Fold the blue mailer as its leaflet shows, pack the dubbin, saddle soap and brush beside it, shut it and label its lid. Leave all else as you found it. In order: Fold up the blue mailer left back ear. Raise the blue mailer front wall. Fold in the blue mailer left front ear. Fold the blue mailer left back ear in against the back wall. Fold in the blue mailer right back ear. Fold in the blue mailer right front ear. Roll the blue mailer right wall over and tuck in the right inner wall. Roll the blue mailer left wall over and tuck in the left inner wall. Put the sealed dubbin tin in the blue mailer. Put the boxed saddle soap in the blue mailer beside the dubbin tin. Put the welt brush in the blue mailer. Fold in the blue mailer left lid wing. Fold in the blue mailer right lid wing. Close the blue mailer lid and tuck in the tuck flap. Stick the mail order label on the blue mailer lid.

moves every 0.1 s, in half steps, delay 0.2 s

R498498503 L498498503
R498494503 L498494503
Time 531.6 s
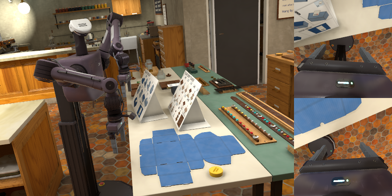C517 R451643537500600500479500402110e382546545 L456616657500600500479500402110e444505725

R497482501e503484499 L499484502e502486497
R496466502e503468499 L499468502e503468495
R498454503e504456500 L498456503e502458497
R498446503e502454501 L498448503e497456501
R498450503e502456501 L498452503e498458499
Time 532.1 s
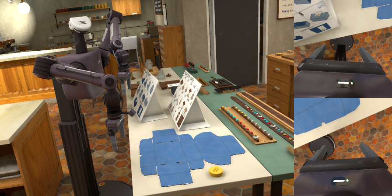C517 R451638537500600500479500402110e382542545 L456610657500600500479500402110e444501725

R496454502e504458500 L498456503e502460497
R497458501e504458500 L499460502e503460495
R497458501e504458500 L497458501e502460497
R496458502e504460500 L496458502e502460497
R498458503e504460500 L498460503e502460497
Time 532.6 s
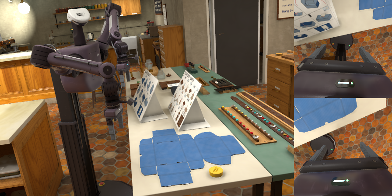C517 R451625537500600500479500402110e382530545 L456598657500600500479500402110e444490726

R498460503e504460500 L498462503e503462495
R496466502e505462499 L498466503e505462491
R496476502e507470497 L498478503e507470488
hold
hold
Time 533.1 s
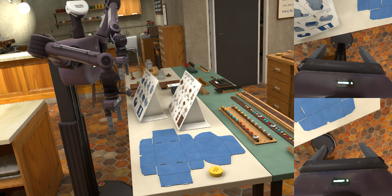C517 R451615537500600500479500402110e382519545 L456588657500600500479500402110e444479725

hold
hold
R498496503
B500499500
B500496501
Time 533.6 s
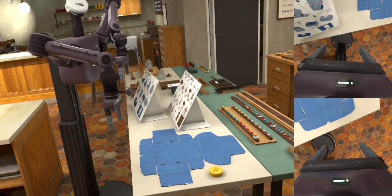C517 R451615537500600500479500402110e382518545 L456588657500600500479500402110e445477725

B500490503
B500484505
B500478507
B500473508
B501468509
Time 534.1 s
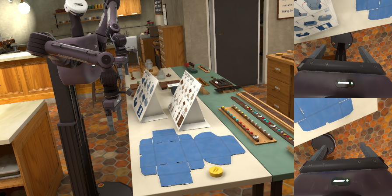C517 R451615534500600500480500402110e382518541 L455588654500600500480500402110e443477721

B501464511
B501460513
B500456514
B501452514
B501449515
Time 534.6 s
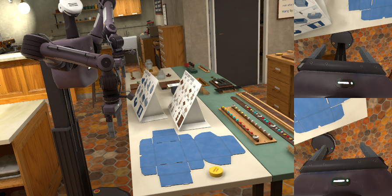C517 R453615517500600500484500401110e384518523 L452588637500600500484500401110e438477706

B501447516
B501445517
B501444517
B501443517
B501443517
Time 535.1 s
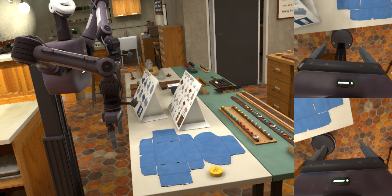C517 R458615493500600500490500400110e388518496 L449587613500600500490500400110e431477681

B501443517
B501444517
B501446516
B501449516
B501452515
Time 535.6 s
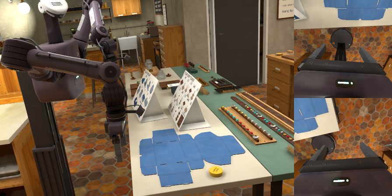C517 R464615468500600500497500400110e394518466 L447587587500600500497500400110e425477654

B500455514
B500458512
B501463511
B501467510
B500472509
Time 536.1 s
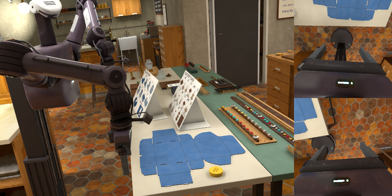C517 R470615448500600500502500400110e401518442 L447587566500600500502500400110e421477631

B500477507
B500483505
B500489503
B500495502
hold
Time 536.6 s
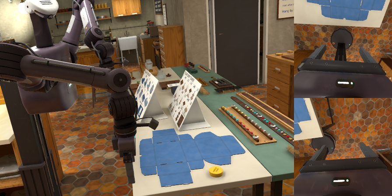C517 R474615438500600500505500400110e405518428 L448588555500600500505500400110e420477618

hold
hold
hold
hold
hold
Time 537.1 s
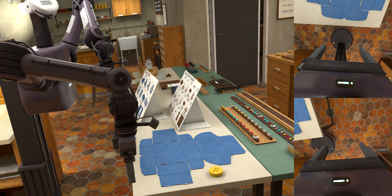C517 R474615438500600500505500400110e406518427 L448588555500600500505500400110e419477617

hold
hold
hold
hold
L498498499500498500500
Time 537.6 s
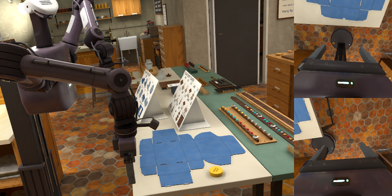C517 R474615438500600500505500400110e405518427 L448588554500600500505500400110e419477617

L502498497498494499500
L503498495497488498500
L505498496496484500500
R496498502 L507498492496480500500
L510498492496476500500
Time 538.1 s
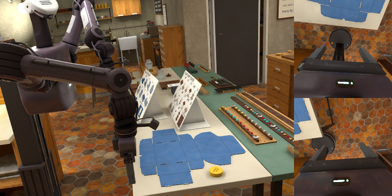C517 R474615437500600500505500400110e406518427 L449587553500600499511499401110e420477617

L512496488494472499500
L516494486492466498500
L518496485491462499500
L521496485490458501500
L524494484490454501500
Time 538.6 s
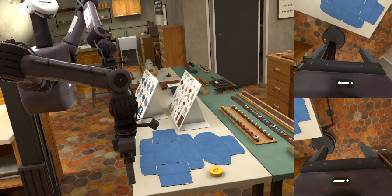C517 R474615437500600500505500400110e405518427 L453587550502600493538493408110e423479619

L525494485488450500500
L527494483487446502500
L529494483486442503500
L533494485485438505500
L536494487484434507500
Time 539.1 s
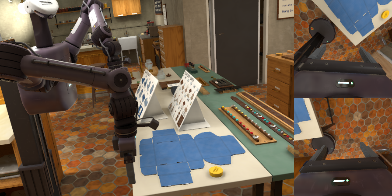C517 R474615438500600500505500400110e405518427 L460585544505599485576486436110e429484621

L540494489485432510500
L541496490485428510500
L543496491482424510500e524524507
L545498495481422512500
L545500499482422515500
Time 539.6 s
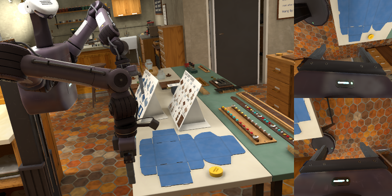C517 R474615438500600500505500400110e405518427 L472584540511596476599489498110e436490624

L547502503481418516500
L550504507480416518500
L552508511479414520500
L552510515479414520500e520534510
L551512520479412520500
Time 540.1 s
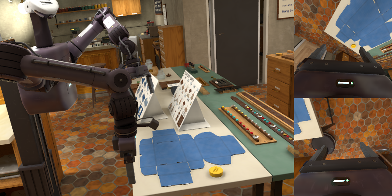C517 R474615438500600500505500400110e405518427 L486585540517594469572510569110e443499628

L549514523480412521500
L548518529479412523500
L547522534478410521500
L545528537479410523500
L543530540479412523500e515536507
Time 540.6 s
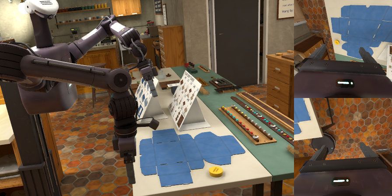C517 R474615437500600500505500400110e405518427 L500590546524592468494534594110e448509632

L541532544479412523500e511534509
L536534548480412521500
L533536550480414521500
L532538552481416519500
L528540554484418518500
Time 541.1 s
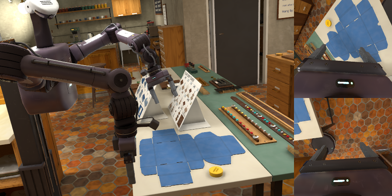C517 R474615437500600500505500400110e405518427 L512599557529592474421539548110e451520636

L522542556484420518500e507534504
L518542555485422517500e504530505
L512544557486424515500
L509542555487426513500
L506542555490430513500
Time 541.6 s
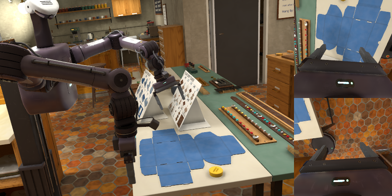C517 R474615438500600500505500400110e405518427 L520611571529594482407524473110e453530640

L503542556491434511500
L501540552492438509500
L498538550494442510500
L497534547495444509500
L494532545496448507500e498520503
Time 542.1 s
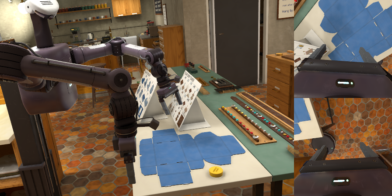C517 R474615438500600500505500400110e405518427 L522623586527596492440510421110e452539643

L491530541495454504500e501512503
L492528540498458503500e501512498
L491526534498464503500e501518498
L491522530498468503500
L493518526499472502500
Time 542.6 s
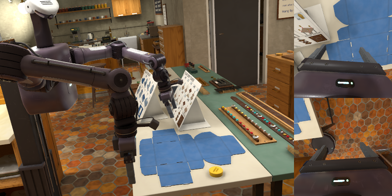C517 R474615438500600500505500400110e405518427 L521631597523597500481505402110e452544644

L494514522499478502500
L492510516499484502500
L493506512500488500500
L495504509500492500500
hold
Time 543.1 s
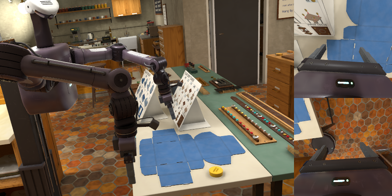C517 R474615438500600500505500400110e405518427 L520636603521598504503504400110e451548646

hold
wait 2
L496498502
L495498504
L495498504
hold
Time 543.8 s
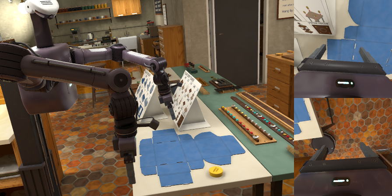C517 R474615438500600500505500400110e405518427 L520636603520598505505504400110e451548646

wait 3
R496500500
R495502497501500498500
R494506494505500496500
R494510491505500496500
R495514490507500497500e490526489
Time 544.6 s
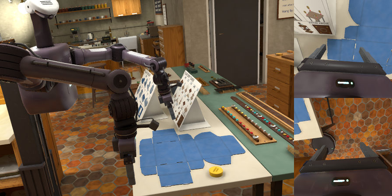C517 R474616437500600501505501400110e405519427 L519636603520598505505504400110e451548646

R494520491508500495500e485536486
R495526497509498494500e485540486
R496532502511496493500e488544488
R498538511511494493500e488552488
R502542520511492493500e496564491
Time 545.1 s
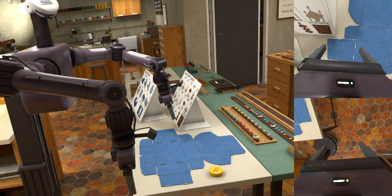C517 R474622435505599509506509401110e400526424 L519636603520598505505504400110e451548646

R507546530514488492500e501574494
R512550545514484492500
R521550557512480491500e516580500
R527550570513476489500e526578507
R538544584513472489500e538574514
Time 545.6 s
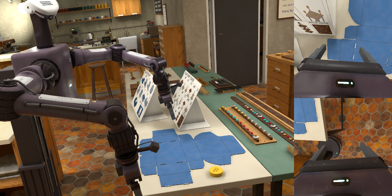C517 R477635442510597522518520404110e399542421 L519636603520598505505504400110e450549646

R539542594511470490500e549570520
R545532602507464488500e559560526
R547524608504460486500e567550532
R550514610500458484500e571540536
R548508609498458485500e577530542
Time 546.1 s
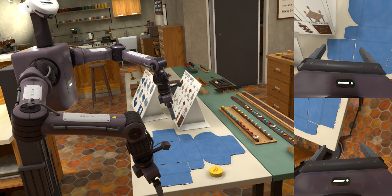C517 R489647467511593535548526416110e410560425 L519636603520598505505504400110e451548646

R543504606497456486500e581516547
R540500599492454486500e582504550
R538496591488456486500e580494553
R537490578486458484500e576486556
R537484567484458483500e572474555
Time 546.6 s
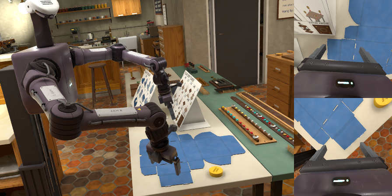C517 R503649497508593535584513447110e434565439 L519637603520598505505504400110e450548646

R535480554482460484500e565470556
R537476543479464485500e557468556
R536476533479468485500e549462551
R535474524479472485500e540460546
R532472517481474486500e536464545
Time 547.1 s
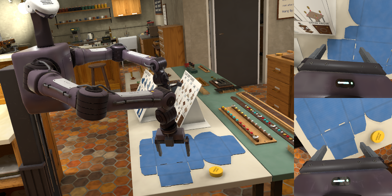C517 R513645510510597522597495477110e448559450 L519636604520598505505504400110e450548646

R528474512482478487500e529472541
R524478507486484489500e523476535
R518482504488488493500e517480529
R513484501491490495500e511482521
R507490500495494497500
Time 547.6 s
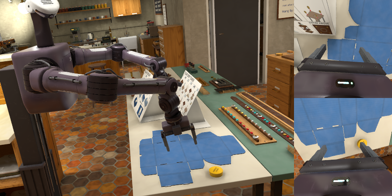C517 R522639514518598509598482500110e456549459 L519636604520598505505504400110e450548646

hold
R496500500498500499500
R496498500
hold
hold
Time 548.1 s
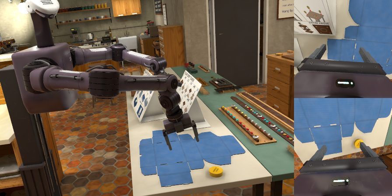C517 R524637514520598506598480504110e458547461 L519636604520598505505504400110e450548646

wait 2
R496498500
hold
R496496500
hold
R497498501
R500508500500500500460 L499506502500500500460
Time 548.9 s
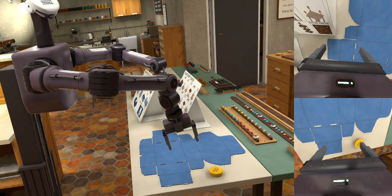C517 R523637514520598506598480504110e457547461 L519636604520598505505504400110e450548646

R507532497500500500460 L505524503500500500460
R513552494500500500460 L509542505500500500460
R517560492 L512548507
R516558493501500498500 L512548507
R514558492501500498460 L511546505500500500460
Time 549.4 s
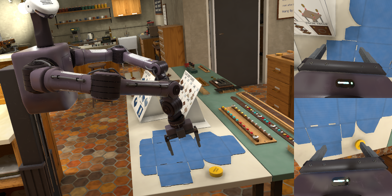C517 R526645513520598506598480504106e458550463 L521643604520598505505504400102e451551645

R514558492499500497460 L509544505500500500460
R514556492499500497460 L509544505499498497460
R512550496500500500460 L510546506499498497460
R507536497500500500460 L510548506500500500463
R500522500501500498460 L510542503
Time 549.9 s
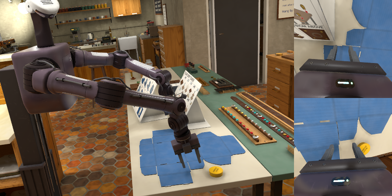C517 R530661511520598506598479504053e460559470 L525656606520598505506503400030e452557640

R498516499500500500469 L503530502
R498514499 L500520500
L500516500
R491500499 L493514500
R478498498 L477508500e495500509
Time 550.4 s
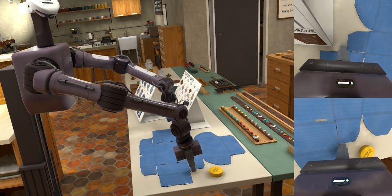C517 R532668511520598506598480504000e460563474 L527666606520598504505504400000e453563634

R463498499e495494478 L463500499e494494522
R457498497e491492473 L458496500
R454498498e490496475 L455496496
R453498497500500500500 L454498498
R453500497 L454500498
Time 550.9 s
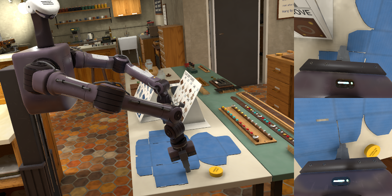C517 R525668510520598506598479504000e458562468 L520667606520598505505504400000e452563639

R454500498 L454500498
R459500498 L457500497
R464498497 L464498497
R476492497 L475494499
R494482499 L493482503
